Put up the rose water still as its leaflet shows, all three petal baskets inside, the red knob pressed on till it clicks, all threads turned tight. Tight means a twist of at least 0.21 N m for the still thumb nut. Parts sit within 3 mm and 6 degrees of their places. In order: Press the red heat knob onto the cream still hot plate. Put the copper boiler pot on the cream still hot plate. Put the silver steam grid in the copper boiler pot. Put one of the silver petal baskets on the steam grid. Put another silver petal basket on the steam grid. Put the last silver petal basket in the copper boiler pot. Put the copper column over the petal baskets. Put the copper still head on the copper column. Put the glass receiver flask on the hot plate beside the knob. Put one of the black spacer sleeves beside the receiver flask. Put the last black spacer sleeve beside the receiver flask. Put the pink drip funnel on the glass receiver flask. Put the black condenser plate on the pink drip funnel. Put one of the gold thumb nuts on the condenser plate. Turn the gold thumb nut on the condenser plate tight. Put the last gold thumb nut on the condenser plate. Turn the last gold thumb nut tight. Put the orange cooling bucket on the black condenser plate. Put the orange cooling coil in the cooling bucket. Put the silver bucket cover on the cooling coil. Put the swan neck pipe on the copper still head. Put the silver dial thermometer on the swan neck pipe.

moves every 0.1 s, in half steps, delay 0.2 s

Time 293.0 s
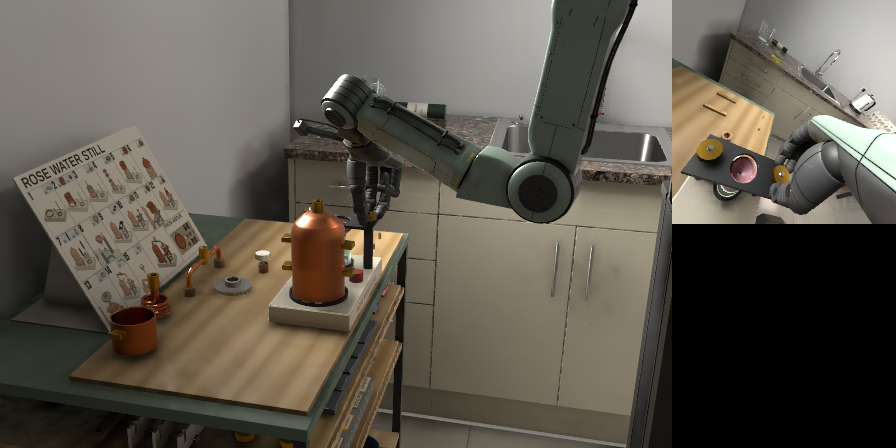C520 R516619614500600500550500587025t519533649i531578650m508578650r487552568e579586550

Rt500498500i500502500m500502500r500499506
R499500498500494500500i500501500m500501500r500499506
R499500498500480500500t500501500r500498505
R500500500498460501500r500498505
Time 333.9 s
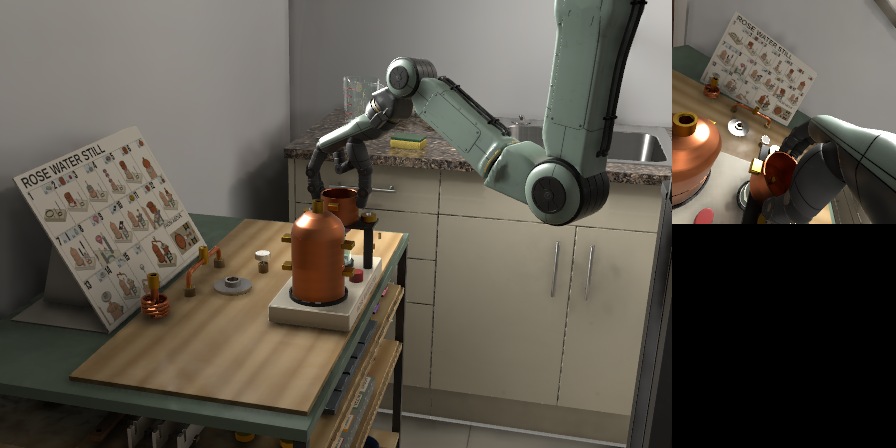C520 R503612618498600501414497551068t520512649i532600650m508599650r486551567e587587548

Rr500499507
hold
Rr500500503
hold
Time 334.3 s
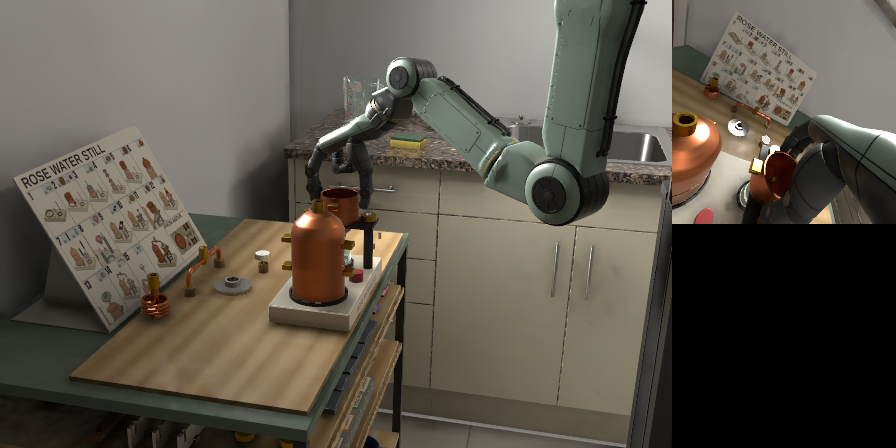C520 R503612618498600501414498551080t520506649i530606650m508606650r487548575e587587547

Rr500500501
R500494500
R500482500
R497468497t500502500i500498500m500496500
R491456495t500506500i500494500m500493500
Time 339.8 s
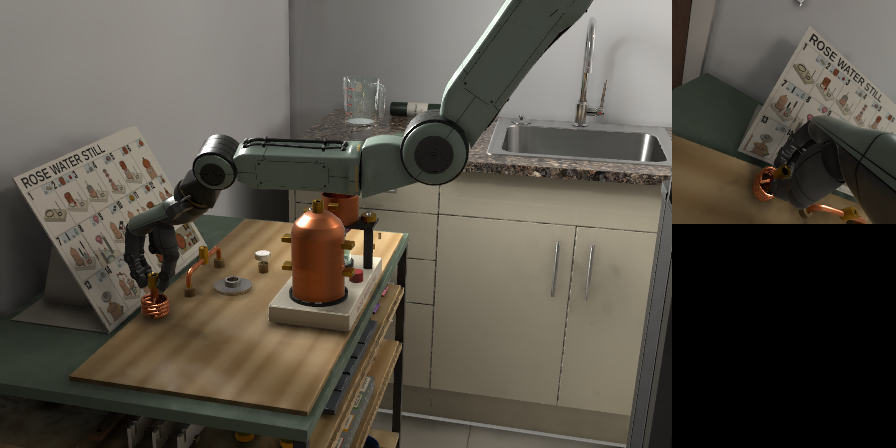C520 R422638580495600503413495550013t520539649i531573650m508572650r487548580e538573554

Rt500507498i499495499m500498499r500500498
Rt501511497r500500496
Rt500508498
Rt501508498m499497499r500500496
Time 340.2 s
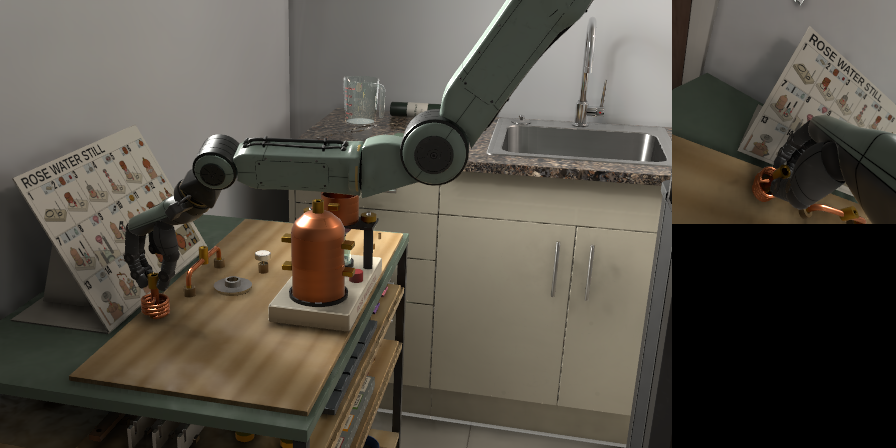C520 R422638580495600503413495550012t520540649i531572650m508571649r487548579e538573554

Ri500495498r500500497
Rt501509498i500494498m500496498r500500497
Rr500501497
R502494499t501509497r500501497
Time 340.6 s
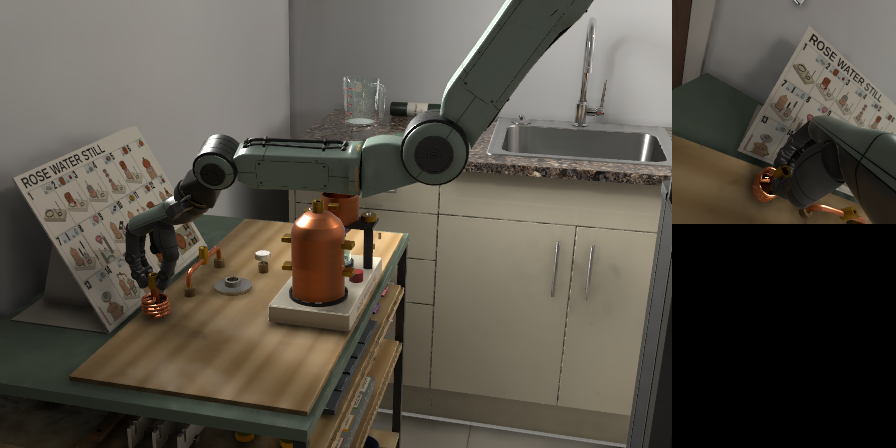C520 R422638580495600503413495550010t520541648i531572650m508570650r487548574e538573554

R505480502r500501497
R516464508500502500500t500510497r500501497
R533454517500504500500m499496498r500501497
R551444525500506500500t500510497i498494498m499495498r500501498
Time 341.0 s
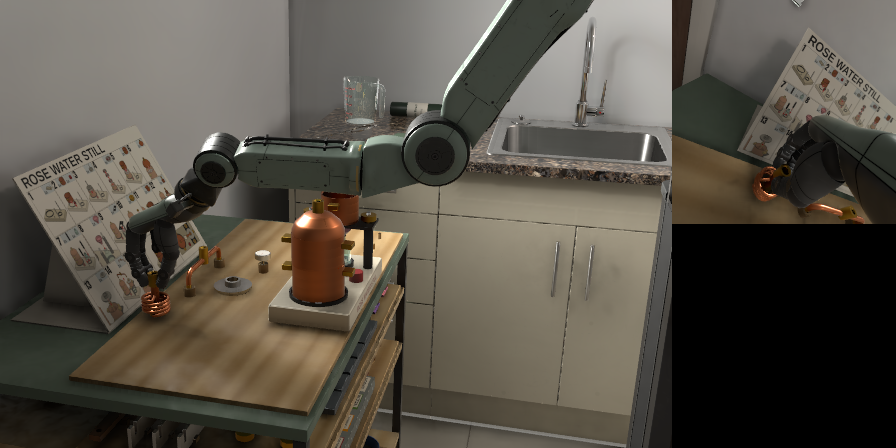C520 R422636580495600503413495550009t520542648i531571650m508570649r487549571e538573554

R566436529500508500500t500511497r500502499
R573432535500510500500
R575432536499510498500
R578434538499510498500i499493498
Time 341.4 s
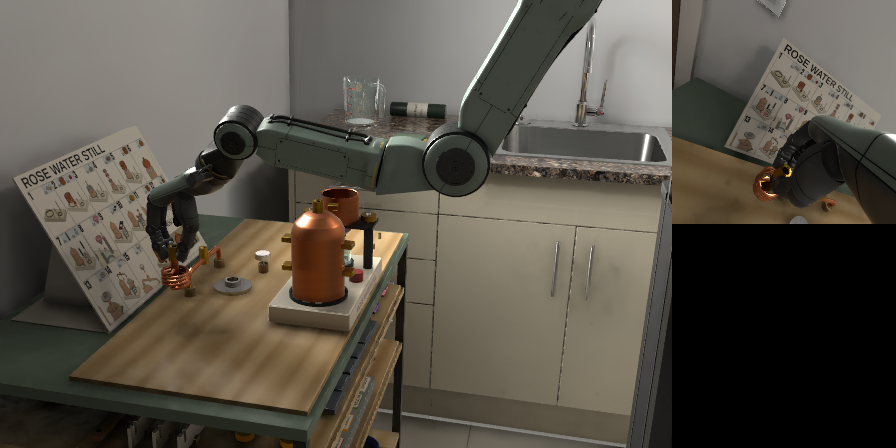C520 R431626584495600503415494553009t520542648i531571650m508570649r486551568e548578554

R580436537499510498500
R580438539501510497500
R580438539501510497500
R580440539499510498500
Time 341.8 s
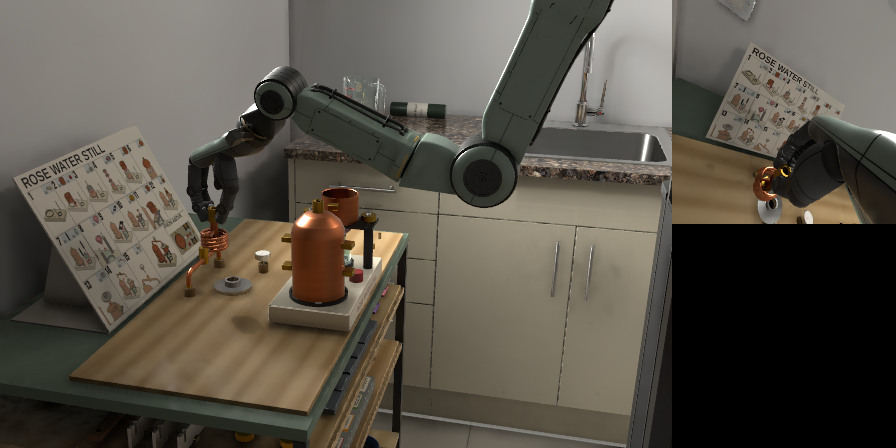C520 R450610592494600503420494560009t520542648i531571650m507570649r486552568e559582554

R583442540499510498500
R584444542499510498500
R586448543501510497500
R586450543501512497500
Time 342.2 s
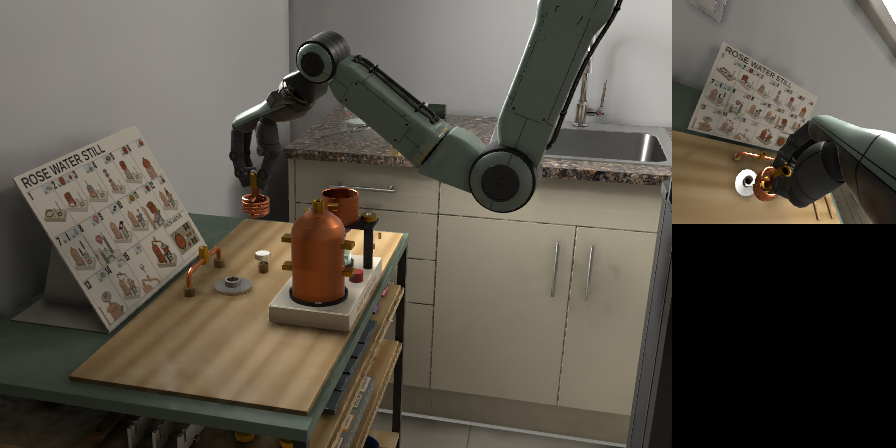C520 R468597601494600503425494566009t520542648i531571650m507570649r486552568e566584555

R588456542499512498500
R586466543499510498500
R581480540501510497500
R567500533501510497500
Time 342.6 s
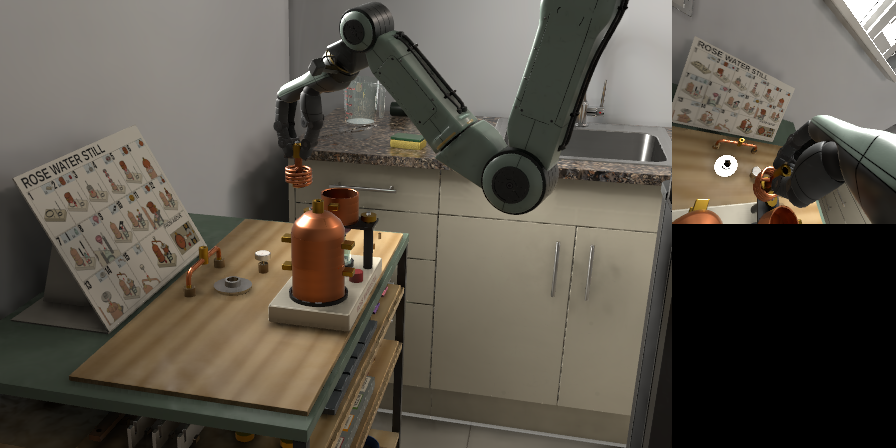C520 R487586610495600503430494572009t520542648i531571650m507570649r486552568e572585556

R548520522499506498500
R529530512499504498500
R511526506
R503520503
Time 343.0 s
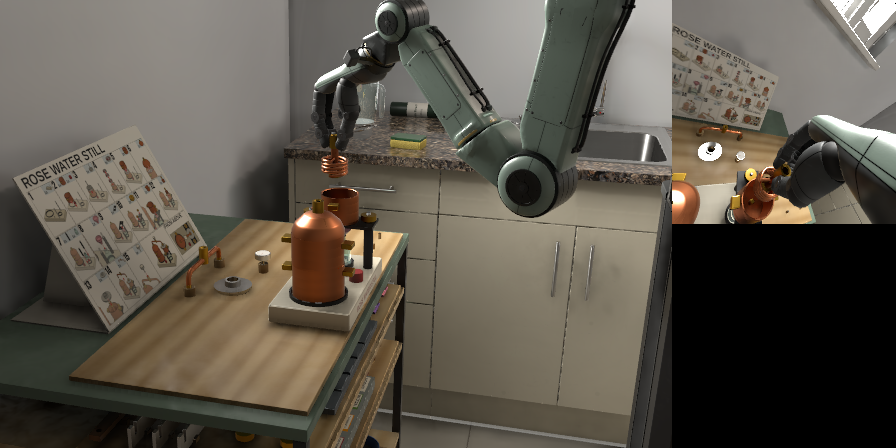C520 R502586617495600503435494576009t520542648i531571650m507570649r486552568e579586554

R501512502
R500508500
R500504500
R500502500
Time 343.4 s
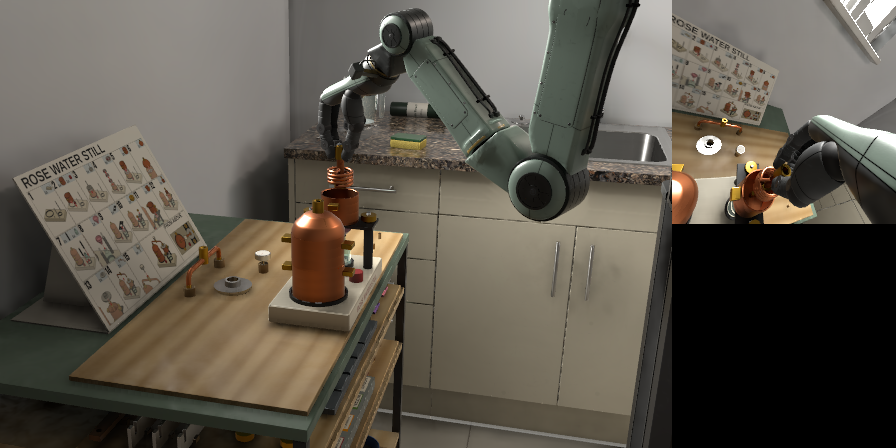C520 R503591618496600503436495576009t520542648i531571650m507570649r486552568e582586552

hold
hold
hold
R502502499
R502506499
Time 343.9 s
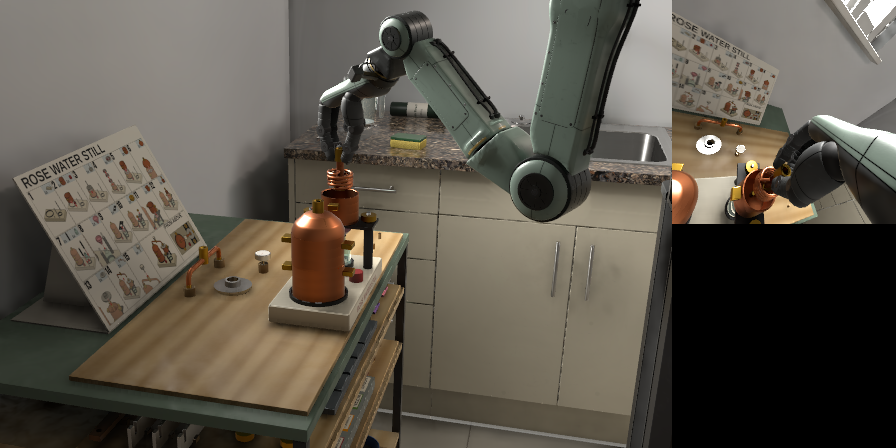C520 R503591618496600504436495576009t520542648i531571650m507570649r486552568e582587551

R500508500
R499510498
R499510498
R500510500
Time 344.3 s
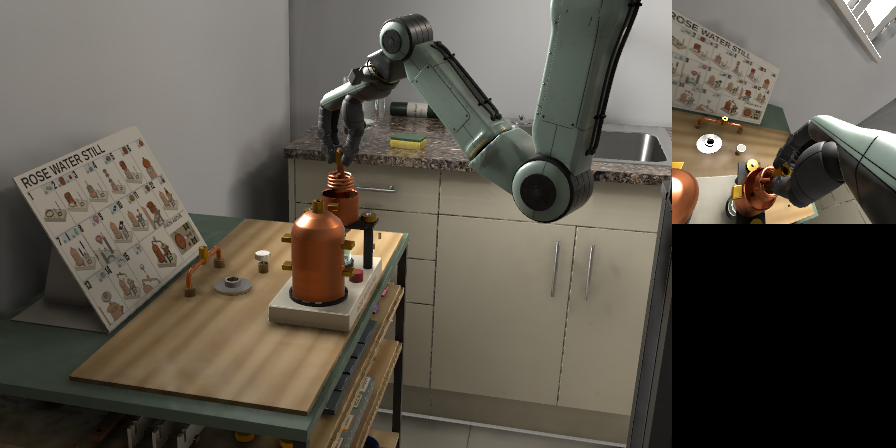C520 R503593618496600504436495576009t520542648i531571650m507570649r486552568e583587551

R500510500
R500510500
R500508500501500502500
R502508499
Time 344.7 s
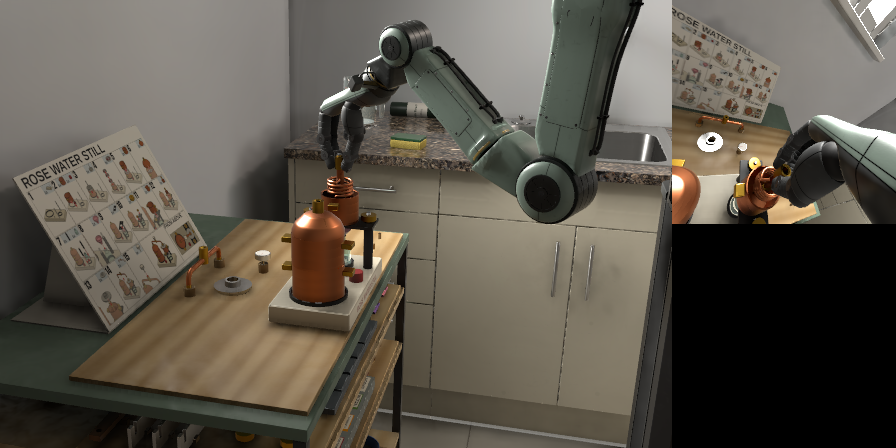C520 R503595617496600504436495576009t520542648i531571650m507570649r486552568e584587550

R502510499
R500510500
R500510500
R500510500
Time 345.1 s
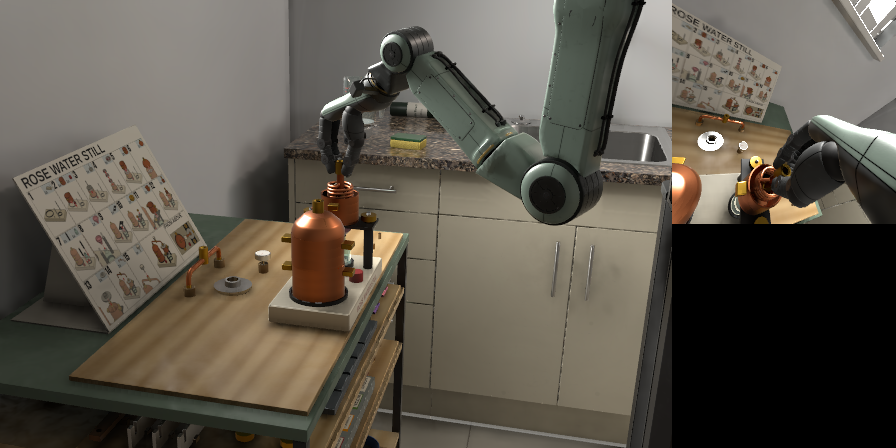C520 R503598617495600504436494576009t520542648i531571650m507570649r486552568e585587548

R500510500
R499510498
R499508498
R502508499498500501500
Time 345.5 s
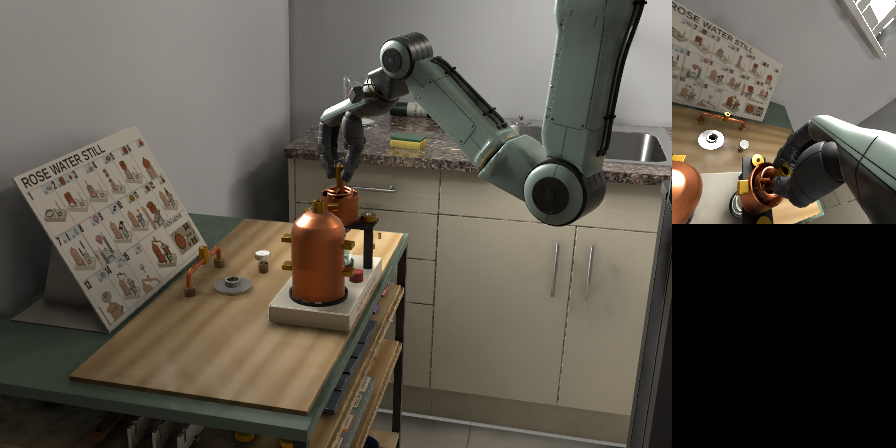C520 R503600617495600504436494576009t520542648i531571650m507570649r486552568e586587548

R502508499
R500506500t500511497i498492498m501496499
R500506500
R500508500
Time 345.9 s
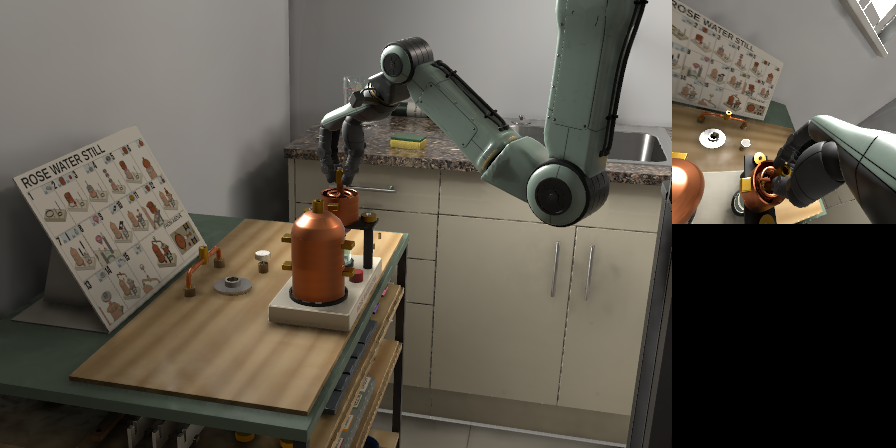C520 R503602617495600503436495576009t520542648i531571650m507570649r486552568e587587547

R500506500
hold
hold
hold
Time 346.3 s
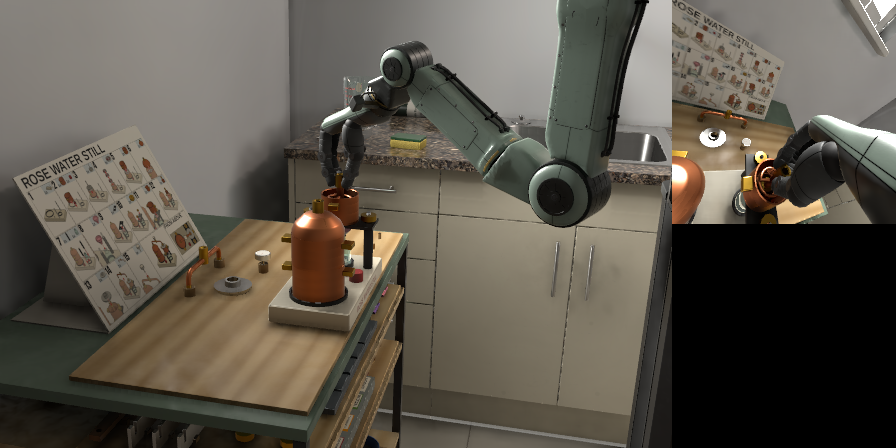C520 R503603617495600503436495576009t520542649i531570650m509570650r486552568e588587546

R500506500
R500512500
hold
R500502500
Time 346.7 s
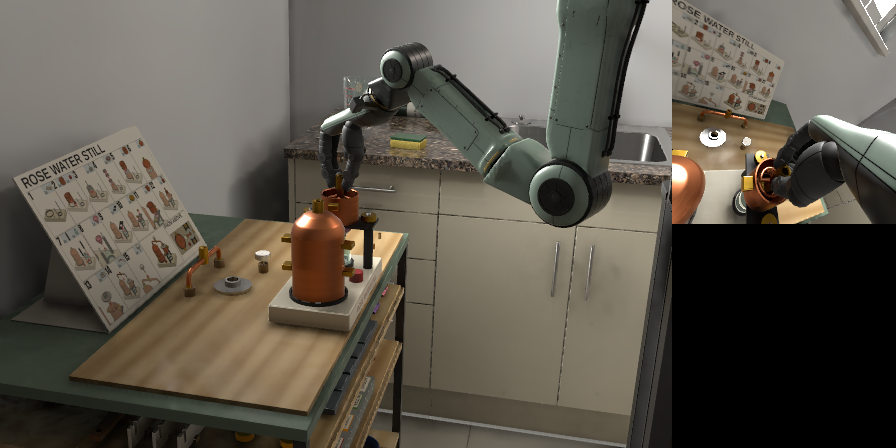C520 R503605617495600503436495576009t520542649i531570650m509570650r486552568e588587546

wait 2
Rt500506498i499496498m500498499
Rt500501500i500499500m500499500
Rt500499500i500501500m500501500
Ri500501500
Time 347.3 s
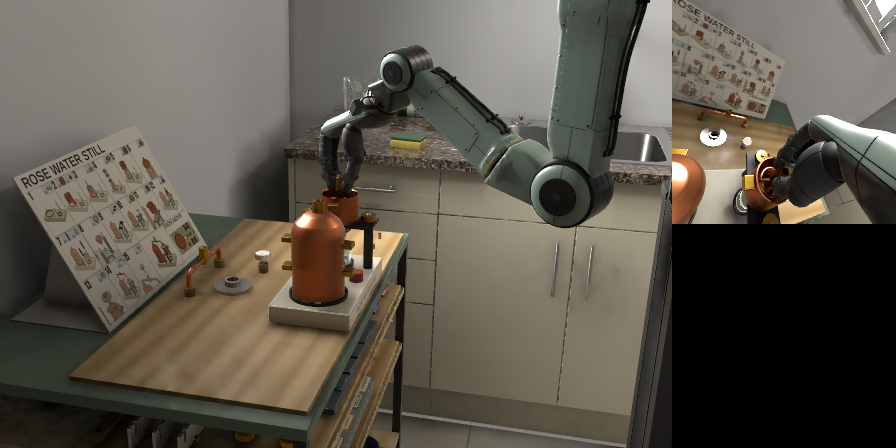C520 R503605617495600503436494576009t520542649i531570650m509570650r486552568e589587546

Rt500499500i500501500m500502500
Ri500501500
Rt500495500i500505500m500506500r500500501
Rt500492500i499509500m500509500r500498505
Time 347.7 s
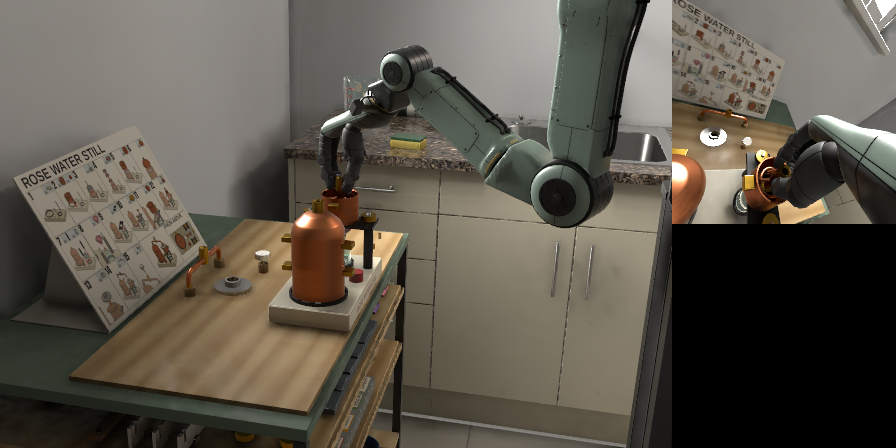C520 R503605617495600503436494576013t520540649i531572650m509571650r486552568e589587546

Rt500494500i500507500m500507500r500497508
Ri500503500r500497508
Rr500499506
Rr500499504
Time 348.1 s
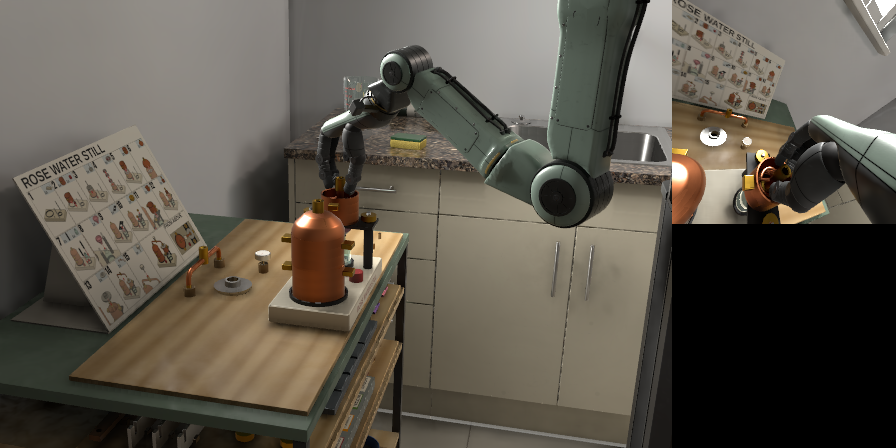C520 R503605617495600503436495576027t520533649i530580650m509579650r487550572e589587546

hold
Rr500500502
hold
hold
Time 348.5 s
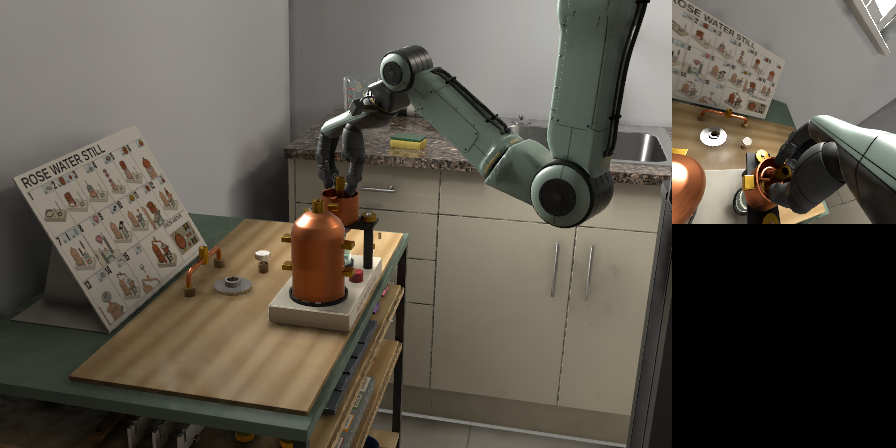C520 R503605617495600503436495576028t519533649i531580650m509580650r487548579e589587546

R499490498
R499478498
R500468500
R501464502
R500472500
